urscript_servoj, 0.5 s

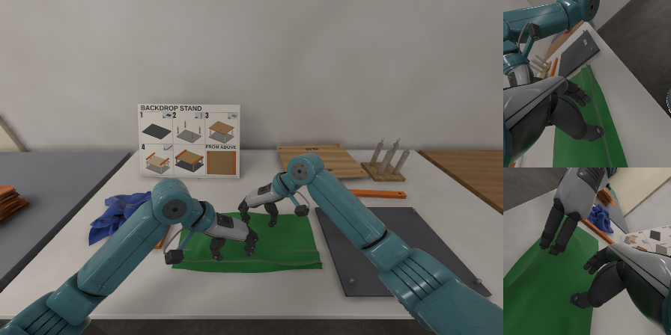R joints 61 12 -41 83 61 -83 -31, 549 -22 55, 0 -1 -100, 24 97 -1, 56, tips 15 11 124, 21 82 126, 4 82 125. L joints 47 21 -38 112 59 -89 -19, 449 44 54, 0 1 -100, -23 97 1, 56, tips 15 -11 124, 21 -82 125, 4 -82 125. Torso joints 237. Base. Head 0 36. Camera 185 0 507, 81 0 -58, 0 -100 0
servoj([1.0602, 0.2102, -0.7126, 1.4437, 1.0627, -1.4551, -0.5472]) # right
rq_move(107) # right
set_thumb([0.015, 0.011, 0.124]) # right
set_index([0.021, 0.082, 0.126]) # right
set_middle([0.004, 0.082, 0.125]) # right
servoj([0.8264, 0.3650, -0.6713, 1.9491, 1.0260, -1.5483, -0.3367]) # left
rq_move(106) # left
set_thumb([0.015, -0.011, 0.124]) # left
set_index([0.021, -0.082, 0.125]) # left
set_middle([0.004, -0.082, 0.125]) # left
set_torso([0.237])
set_base([0.000, 0.000, 0.0000])
set_head([-0.0013, 0.6199])

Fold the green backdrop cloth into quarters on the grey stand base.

servoj([1.1836, 0.0664, -0.7516, 1.1005, 1.1655, -1.4503, -0.8808]) # right
rq_move(106) # right
set_thumb([0.015, 0.011, 0.125]) # right
set_index([0.021, 0.083, 0.126]) # right
set_middle([0.004, 0.081, 0.125]) # right
servoj([0.9049, 0.2780, -0.7452, 1.7839, 1.1252, -1.5533, -0.5596]) # left
rq_move(105) # left
set_thumb([0.016, -0.010, 0.124]) # left
set_index([0.021, -0.083, 0.126]) # left
set_middle([0.004, -0.083, 0.125]) # left
set_base([0.000, 0.000, 0.0001])
